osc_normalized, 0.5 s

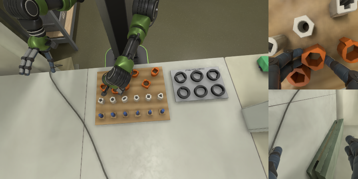R 460 -317 255, 82 -21 -53, 51 -13 85, 126, tips 0 -75 146, 12 74 147, -12 74 147. L 492 -28 38, 1 2 -100, -57 -82 -2, 40, tips 0 29 145, 12 -29 146, -12 -29 146. Base. Camera 771 99 742, -36 -3 -93, 7 100 -6

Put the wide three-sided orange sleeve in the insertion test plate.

[0.000, 0.000, 0.000, 0.000, 0.000, 0.000, -1.00, 0.000, 0.000, 0.000, 0.000, 0.000, 0.000, 0.000, 0.000, 0.000, -0.008, 0.104, 0.223, 0.001, 0.001, 0.101, 0.60, 0.000, -0.006, 0.000, 0.000, 0.019, 0.000, 0.000, 0.019, 0.000, 0.000, 0.000, 0.000]
